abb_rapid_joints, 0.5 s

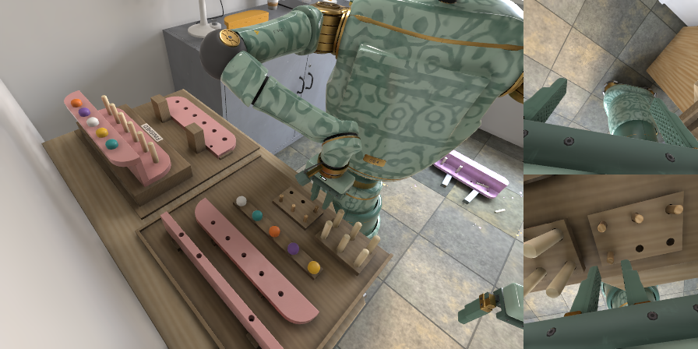R joints 101 27 -119 126 99 -77 144, 323 -101 69, -1 0 -100, -37 -93 0, 28. L joints 76 49 -74 95 113 -111 80, 498 278 111, 0 0 -100, 0 -100 0, 110. Torso joints 369. Base. Camera 797 -83 638, -63 -25 -74, -42 91 5
T_ROB_R: MoveAbsJ [101.1,27.2,-119.5,126.4,99.4,-77.0,143.7], vmax, fine, tool0;
T_ROB_R: g_MoveTo 28.4;
T_ROB_L: MoveAbsJ [75.7,48.8,-74.5,94.7,113.5,-111.5,80.3], vmax, fine, tool0;
T_ROB_L: g_MoveTo 110.0;
Set_torso [368.9];
Set_base [0.0,0.0,0.0];

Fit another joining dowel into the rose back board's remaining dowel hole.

T_ROB_R: MoveAbsJ [98.2,26.9,-120.6,124.9,95.8,-76.1,143.7], vmax, fine, tool0;
